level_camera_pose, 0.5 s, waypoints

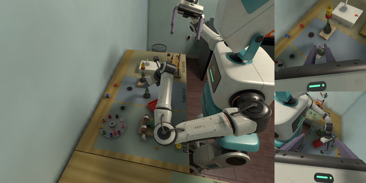R 237 334 768, -21 62 -76, -96 -28 4, 128. L 51 628 724, -33 80 50, 84 0 55, 31. Base. Camera 729, -1 69 73, 100 2 0
R559584442479562424404472504128 L513657431467580550584500555031 B500500500

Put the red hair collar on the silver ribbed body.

L513647431467580550584500555031
